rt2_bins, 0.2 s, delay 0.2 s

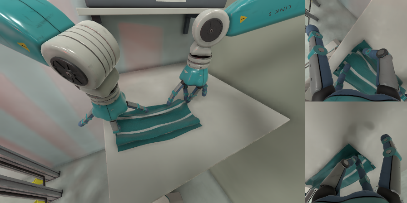R 434 -168 51, 0 0 -100, -97 -23 0, 0, tips 0 -5 125, 76 0 121, 0 5 127, -75 0 122. L 373 83 42, 27 8 -96, 94 18 28, 46, tips 0 30 123, 95 0 110, 0 -30 123, -96 0 109. Base. Head -6 42. Camera 160 -9 296, 74 -8 -67, -10 -99 0

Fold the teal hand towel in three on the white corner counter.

0 123 129 131 128 128 128 255 128 128 128 128 128 128 128 128 128 128 128 128 128 128 128 128 128 128 164 128 128 128 128 128 128 128 128 128 128 128 128 128 128 128 128 128
